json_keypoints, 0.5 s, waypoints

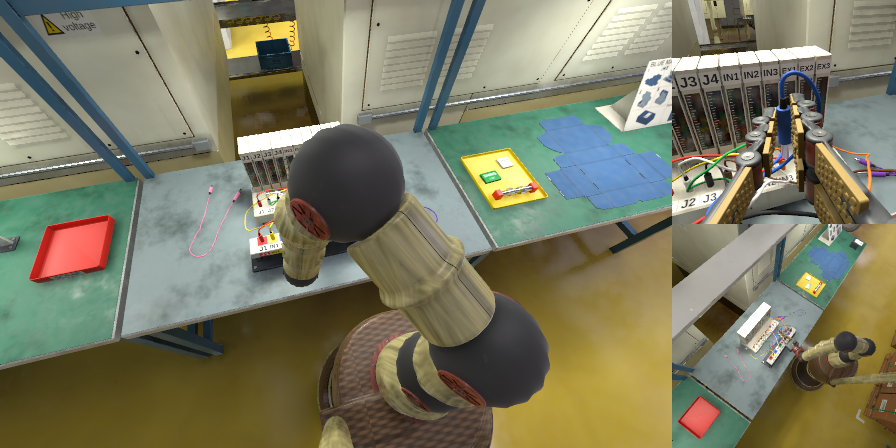R 560 128 271, 95 -26 -17, -26 -97 2, 12. Base. Camera 42 180 923, 50 -12 -86, -23 -97 0
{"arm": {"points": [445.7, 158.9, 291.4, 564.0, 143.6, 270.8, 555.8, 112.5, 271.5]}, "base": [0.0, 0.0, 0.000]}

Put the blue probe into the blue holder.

{"arm": {"points": [433.5, 183.1, 303.6, 552.2, 166.3, 289.2, 545.5, 140.1, 289.5]}, "base": [0.0, -0.1, 0.000]}
